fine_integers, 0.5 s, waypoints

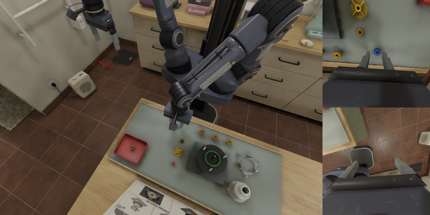R 381 -337 280, 0 0 -100, 0 -100 0, 110. L 441 70 46, 0 0 -100, 18 -98 0, 36. Base. Camera 722 190 662, -43 -32 -84, -57 82 -2
38054,-33700,28038,-31405,21,23,11000,44141,6959,4619,31281,2878,56,3642,0,0,0

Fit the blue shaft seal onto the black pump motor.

38052,-33697,28038,-31411,20,9,11000,44276,6639,2748,31286,2878,45,3642,0,1,1
